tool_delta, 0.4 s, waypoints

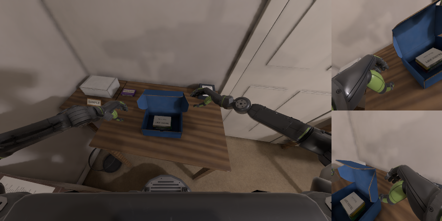R 159 451 424, -74 66 11, -18 -35 92, 48, tips 15 15 125, 21 78 125, 4 78 125, -12 79 121, -28 81 109. L -233 495 356, 25 96 15, -18 20 -96, 45, tips 16 -19 124, 21 -77 125, 4 -80 125, -12 -79 121, -27 -81 109. Base. Head 0 52. Camera 1411, 0 79 61, 100 0 0

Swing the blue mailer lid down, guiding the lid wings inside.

R500500500500500500501t500500500i500500500m500500500r500500500 L513420473505547517504t499504501i500499500m500502500r500500500l500500500 B500500500
